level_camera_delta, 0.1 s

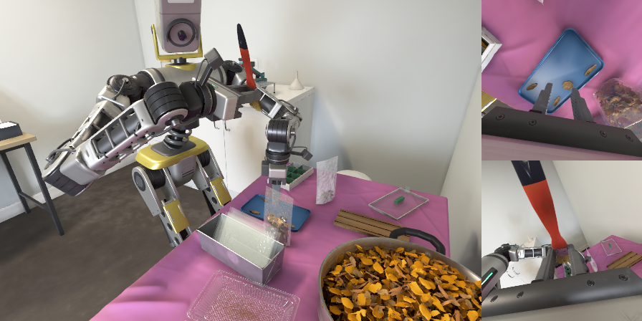R 16 124 620, 71 7 70, 67 25 -70, 25. L 90 454 708, -2 100 0, -11 0 -99, 36. Base. Camera 520, -1 42 91, 100 4 0

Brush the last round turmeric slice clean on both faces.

R500500500500500500490 L494515487500468498500 B500500500
